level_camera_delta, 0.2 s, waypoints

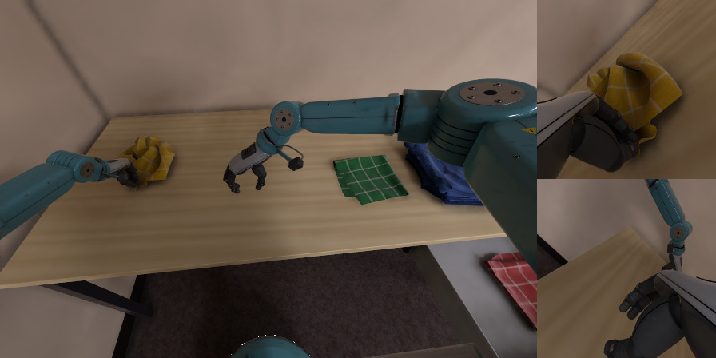R -57 427 347, 0 100 0, -100 0 -10, 42, tips 15 18 124, 21 75 125, 4 76 125. L -462 535 448, 0 100 2, 15 2 -99, 0, tips 15 -44 122, 21 -56 125, 4 -52 123. Base. Head -6 49. Camera 1330, 0 75 66, 100 0 0

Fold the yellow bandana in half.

R500500500500500500499t500501500i500500500m500500500 L500489501504500501500t503481491i499515493m501504497 B500500500
